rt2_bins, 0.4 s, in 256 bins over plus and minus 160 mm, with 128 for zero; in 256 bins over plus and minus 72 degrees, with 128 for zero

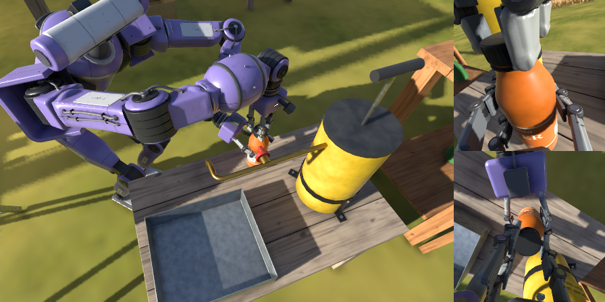R 683 104 236, 0 0 -100, 48 88 0, 40. L 695 100 126, 95 -13 -29, -14 -99 0, 67. Camera 814 -470 903, -24 53 -81, 91 41 0

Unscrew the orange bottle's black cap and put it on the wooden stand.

0 126 128 128 128 128 207 204 128 128 128 128 128 128 145
